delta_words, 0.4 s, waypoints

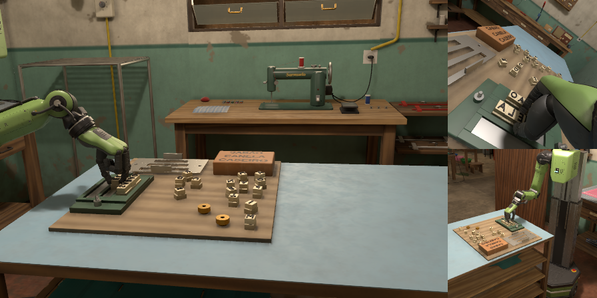R -279 358 1014, 4 100 2, 98 -3 -17, 8, tips 15 29 124, 15 61 125, 7 43 71, -10 41 63. Base. Camera 407, -1 27 96, 100 3 0

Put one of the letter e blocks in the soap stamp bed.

R right 0 tipaway 0 close 2t500501500i500499500m500500500r500500500 B500500500
